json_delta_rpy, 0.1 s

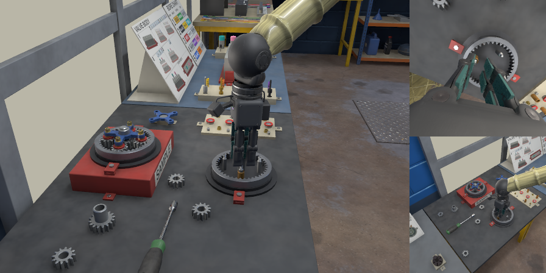R 632 -220 80, 1 0 -100, 43 -90 0, 22. Base. Camera 456 475 509, 32 -82 -47, -93 -36 0

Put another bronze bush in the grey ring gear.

{"arm": {"position": {"x": 3.0, "y": -23.4, "z": 3.6}, "grip": 0.31}}
